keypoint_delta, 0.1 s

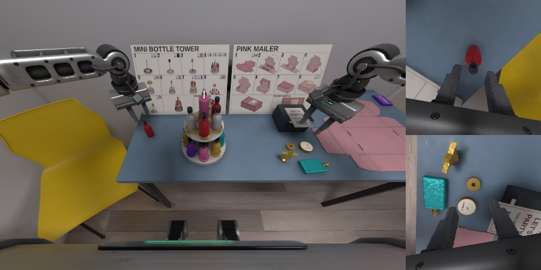R 367 346 305, 0 100 0, -46 0 89, 46. L -235 371 372, 0 100 0, -89 0 -46, 35. Base. Head 0 53. Camera 488, 0 80 61, 100 0 0

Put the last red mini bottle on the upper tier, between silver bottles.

R500500500 L500514500 B500500500
